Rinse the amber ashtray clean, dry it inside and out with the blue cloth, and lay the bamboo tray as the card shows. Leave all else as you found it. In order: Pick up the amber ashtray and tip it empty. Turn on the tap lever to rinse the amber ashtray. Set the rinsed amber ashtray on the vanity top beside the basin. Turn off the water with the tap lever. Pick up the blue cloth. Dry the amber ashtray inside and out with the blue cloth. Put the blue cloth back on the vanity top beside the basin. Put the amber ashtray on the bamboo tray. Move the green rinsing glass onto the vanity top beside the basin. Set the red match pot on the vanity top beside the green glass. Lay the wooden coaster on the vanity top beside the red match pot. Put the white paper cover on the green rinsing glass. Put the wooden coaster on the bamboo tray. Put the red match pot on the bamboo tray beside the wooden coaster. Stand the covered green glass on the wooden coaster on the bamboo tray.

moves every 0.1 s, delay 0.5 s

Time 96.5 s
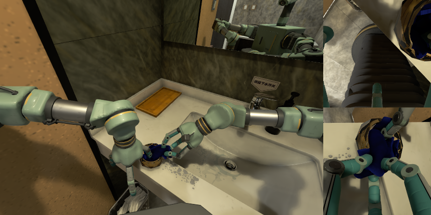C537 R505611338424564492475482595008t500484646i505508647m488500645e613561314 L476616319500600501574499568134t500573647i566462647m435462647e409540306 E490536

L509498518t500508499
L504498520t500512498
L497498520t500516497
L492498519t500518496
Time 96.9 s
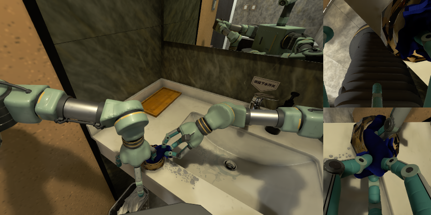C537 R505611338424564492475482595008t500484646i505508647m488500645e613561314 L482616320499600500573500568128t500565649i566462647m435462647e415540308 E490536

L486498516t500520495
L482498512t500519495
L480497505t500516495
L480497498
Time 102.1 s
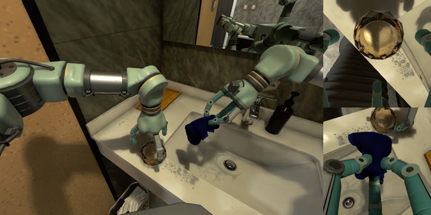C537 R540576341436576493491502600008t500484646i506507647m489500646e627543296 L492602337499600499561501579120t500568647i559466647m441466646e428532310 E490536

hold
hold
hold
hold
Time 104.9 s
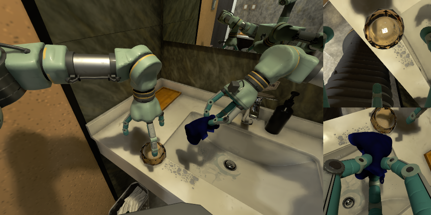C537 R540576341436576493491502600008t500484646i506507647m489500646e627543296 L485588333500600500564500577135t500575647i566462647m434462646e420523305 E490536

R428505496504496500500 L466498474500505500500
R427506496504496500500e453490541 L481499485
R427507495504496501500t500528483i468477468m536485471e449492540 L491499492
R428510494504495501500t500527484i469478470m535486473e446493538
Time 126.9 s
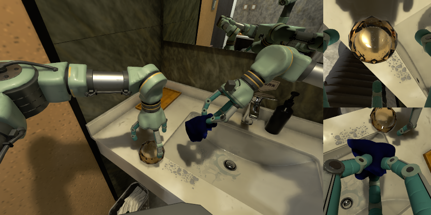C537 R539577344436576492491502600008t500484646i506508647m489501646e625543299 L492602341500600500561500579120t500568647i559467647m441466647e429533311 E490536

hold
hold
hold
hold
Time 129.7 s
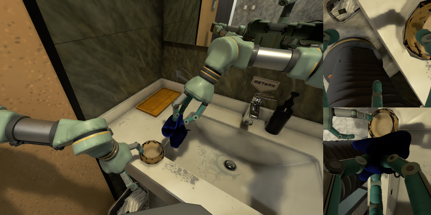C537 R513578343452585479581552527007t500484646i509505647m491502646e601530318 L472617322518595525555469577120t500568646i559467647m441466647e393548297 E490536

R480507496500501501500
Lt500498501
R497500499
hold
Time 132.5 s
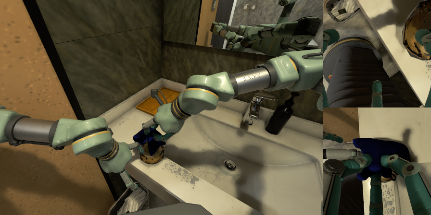C537 R492591340445579527581542540009t500483646i509506648m491503646e592526321 L472616322518595525555469577120t500568647i559467647m441466647e393547297 E490536

R504503501500500501500
R507508504
R508513508500499501500
R506515511 Lt500497500
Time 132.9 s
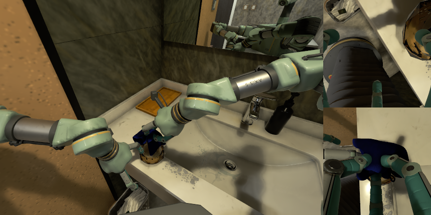C537 R492591340445578530581541542009t500483646i509506648m491503646e591525321 L472616322518595525555469577120t500568647i559467647m441466647e393547297 E490536

R501515513
R496514512
R492510506
R489505499
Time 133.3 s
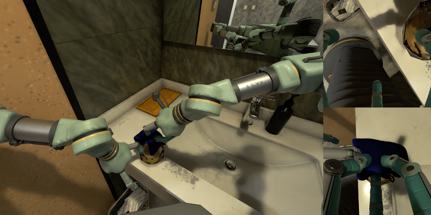C537 R493593341444577530581542542009t500483646i509506648m491503646e593528321 L472616322518595525555469577120t500568647i559467647m441466647e393547297 E490536

R489501492
R491499488
R495498485 Lt500498501
R499498483
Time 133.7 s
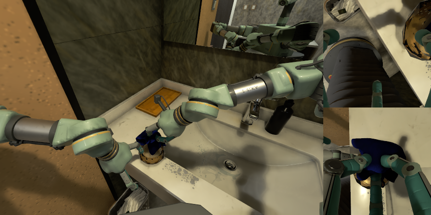C537 R493598345444577529580542542009t500483646i509506648m491503646e593532323 L472616322518595525555469577120t500568646i559467647m441466647e393547297 E490536

R504498484
R509499486
R513499490e512500494
R515499494e514499493
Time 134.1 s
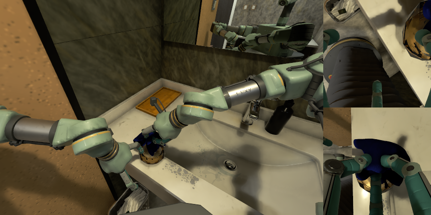C537 R490599342444577530580542542009t500483646i509506648m491503646e590532324 L472616322518595525555469577120t500568646i559467647m441466647e393547297 E490536

R516499499e515499492
R515499504
R514500509
R510499513
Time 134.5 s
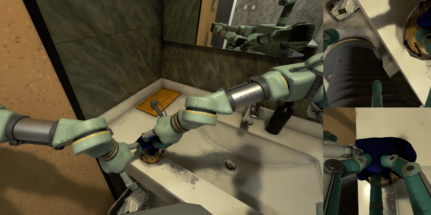C537 R492599338444577530580542542009t500483646i509506648m491503646e592532324 L472616322518595525555469577120t500568647i559467647m441466647e393547297 E490536

R505499515
R500498516
R494499515
R489499513 Lt500497500
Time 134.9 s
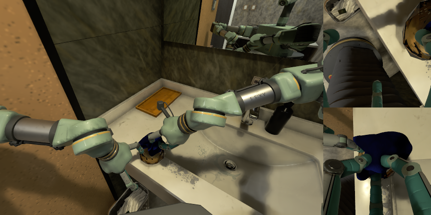C537 R497599339444577530580542542009t500483646i509506648m491503646e597532321 L472617322518595525555469577120t500568647i559467647m441466647e393547297 E490536

R485499509
R482499505
R481499499
R482498493
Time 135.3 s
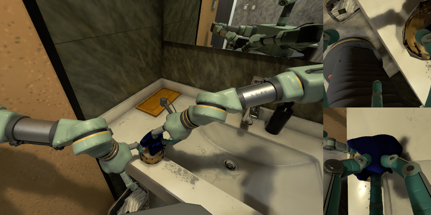C537 R498599344444577530580542542009t500483646i509506648m491503646e598532321 L472617322518595525555469577120t500568647i559467647m441466647e393547297 E490536

R485498487e485499507
R489498483e488498505
R494499480e493498503
R499499480e498501501 Lt500498501
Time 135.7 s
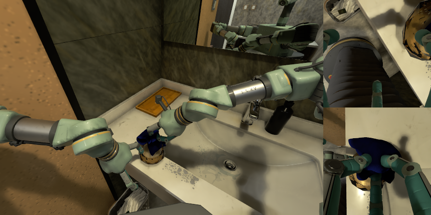C537 R493599347444577529580542542009t500483646i509506648m491503646e592532323 L472617322518595525555469577120t500568646i559467647m441466647e393547297 E490536

R506499480e505501498
R512498483e511501495
R517498487e516500492
R520499493
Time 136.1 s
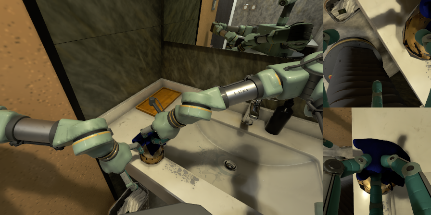C537 R489599342444577530580542542009t500483646i509506648m491503646e588532325 L472617322518595525555469577120t500568646i559467647m441466647e393548297 E490536

R521499499
R520500505 Lt500497500
R517499512
R512499516
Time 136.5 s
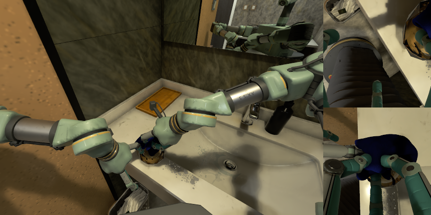C537 R492599337444577530580542542009t500483646i509506648m491503646e591532324 L472617322518595525555469577120t500568647i559467647m441466647e393547297 E490536

R506498520
R500499521
R492499520
R487498517e485497508
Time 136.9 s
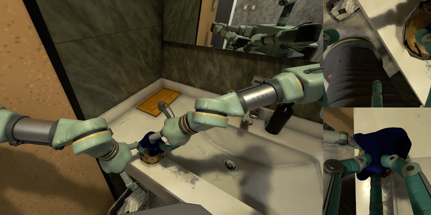C537 R498599338444577530580542542009t500483646i509506648m491503646e598532320 L472616322518595526555469577120t500568647i559467647m441466647e393547297 E490536

R487494511e485494507
R489489505e489491504
R490480500e491487501 Lt500498501
R489473497e491483499
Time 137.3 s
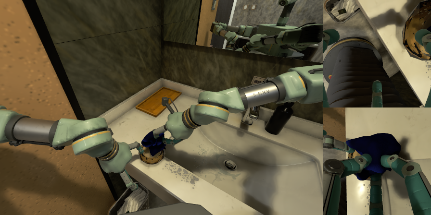C537 R499599345444577530580542542009t500483646i509506648m491503646e599532320 L472616322518595525555469577120t500568646i559467647m441466647e393547297 E490536

R488468496e489481498
R487467496e489480497
R489472497e490484498
R491478497e494487498
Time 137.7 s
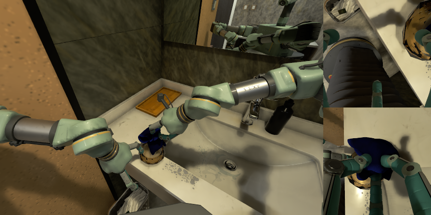C537 R495597348444577530580542542009t500483646i509506648m491503646e595530321 L472617322518595525555469577120t500568646i559467647m441466647e393547297 E490536

hold
R498493498
hold
hold
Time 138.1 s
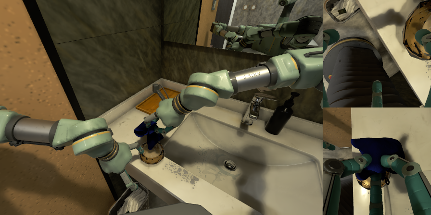C537 R491587347444577530580542542009t500483646i509506648m491503646e592523320 L472616322518595526555469577120t500568647i559467647m441466647e393547297 E490536

hold
hold
hold
Lt500497500
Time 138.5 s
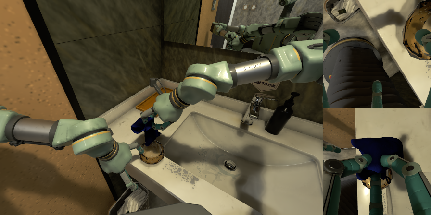C537 R490584346444577530580542542009t500483646i509506648m491503646e591521320 L472616322518595525555469577120t500568647i559467647m441466647e393547297 E490536

hold
hold
hold
R502502497
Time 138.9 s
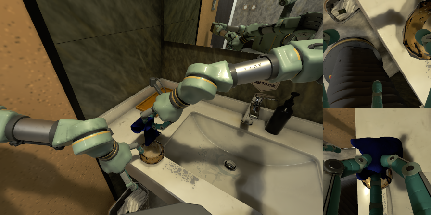C537 R490584346444577530580542542009t500483646i509506648m491503646e591521320 L472616322518595525555469577120t500568647i559467647m441466647e393547297 E490536

R505506495
R510512490
R514518487
R514522487
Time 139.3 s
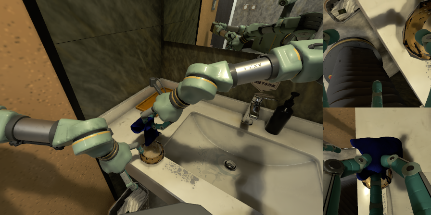C537 R490584346444577530580542542009t500483646i509506648m491503646e591521320 L472617322518595525555469577120t500568646i559467647m441466647e393547297 E490536

R511524490
R505523496 Lt500498501
R501522501500499500500
R498519506500497500500
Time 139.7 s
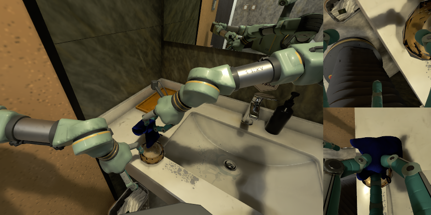C537 R493587344444577530580542542009t500483646i509506648m491503646e593523319 L472617322518595525555469577120t500568646i559467647m441466647e393547297 E490536

R497516510500495500500e496510506
R497514514501494500500e495507505
R497513515501493500500
R497512515501493500500
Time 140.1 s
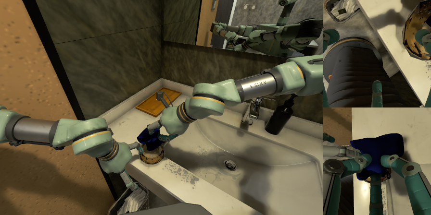C537 R495595343444577530580542542009t500483646i509506648m491503646e595529321 L472617322518595525555469577120t500568647i559467647m441466647e393547297 E490536

R497511514500494500500
R497509512500495500500 Lt500498500
R497507509500496500500
hold
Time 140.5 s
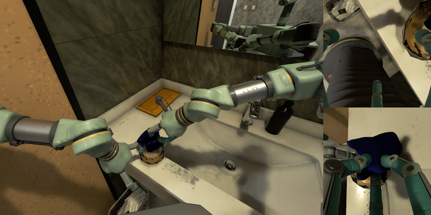C537 R494600347442577526577542547009t500483646i509506648m491502646e594532322 L472617322518595525555469577120t500568647i559467647m441466647e393547297 E490536

hold
hold
R500499499
hold
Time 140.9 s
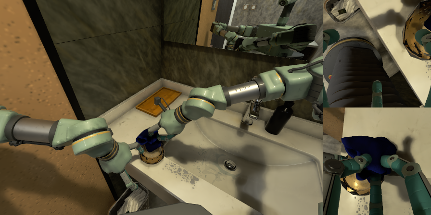C537 R493604351441577522574542552009t500483646i509506648m491502646e593533323 L472616322518595525555469577120t500568647i559467647m441466647e393547297 E490536

hold
Lt500497500
hold
hold
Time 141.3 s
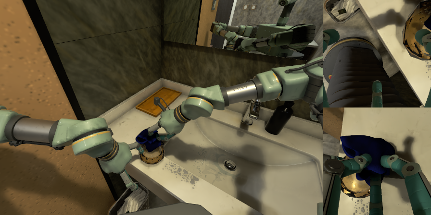C537 R493604352440577522574542553009t500483646i509506648m491502646e592534324 L472616322518595525555469577120t500568646i559467647m441466647e393547297 E490536

hold
Lt500498501
Lt500504501i505496500m494497500
R500500498 L500497498499500501500t500509501i509494500m491495500
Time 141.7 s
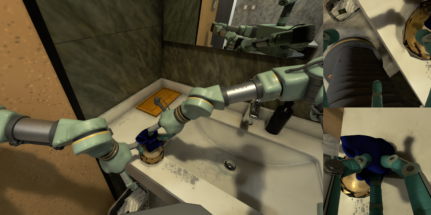C537 R493604352440577522574542553009t500483646i509506648m491502646e592534324 L472616322518595525555469577120t500568646i559467647m441466647e393547297 E490536

R500501498 L501494499497501502500t500511500
R500503497 L504491501495501504500t500509499i504498500
R500505496 L509490504493501505500t500503499
R500506495 L513492506492500506500t500499500
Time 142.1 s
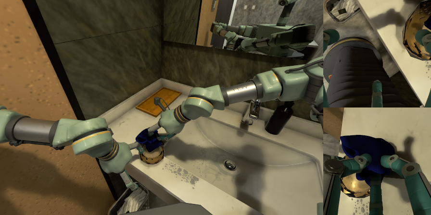C537 R493604352440577522574542553009t500483646i509506648m491502646e592534324 L472617322518595525555469578122t500569647i560466647m440465647e393547297 E490536

R500505495 L515497507492500506500
R500504496 L513504507
L509510507
Rt500518491i476485482m522490485 L506513505499500501500
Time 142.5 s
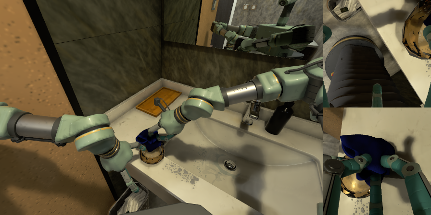C537 R493605351440577522574542553009t500483646i509506648m491502646e593534324 L472615322515597521556474578141t500580646i568461647m432461646e396545299 E490536

R499501498t500521488i472483477m526488481 L503514503
Rt500525486i468481473m530486477 L502514501
Rt500527483i465479468m533484472 L500513500
Rt500530481i463477463m535483468 L500511499
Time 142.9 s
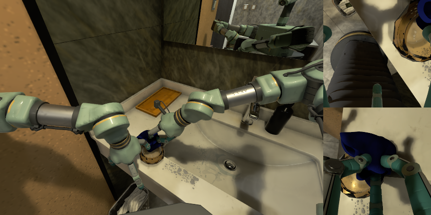C537 R493607350440577522574542553009t500483646i509506648m491502646e592536324 L476615325510599514557483580140t500578647i568461647m432461646e403544303 E490536

Rt500532478i460476458m538481463 L500507499
hold
Ri461476458
L499500499
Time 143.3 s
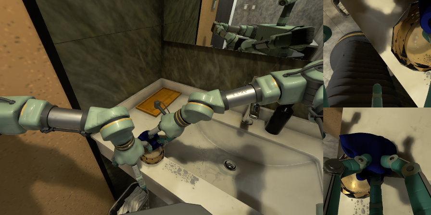C537 R493607350440577522574542553008t500484646i509506648m491502646e593536324 L477620326510599513558483580140t500578647i568461647m432461646e405547304 E490536

hold
hold
hold
hold
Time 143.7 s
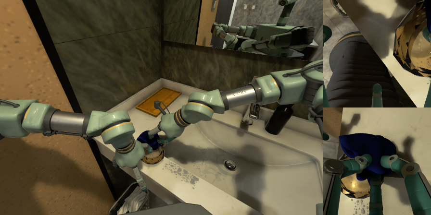C537 R493607350440577522574542553008t500484646i508506648m491502645e593536324 L478622326510599514558483580141t500578646i568461647m432461646e405548305 E490536

L500500499
hold
hold
R499501498 L500498500t500499501
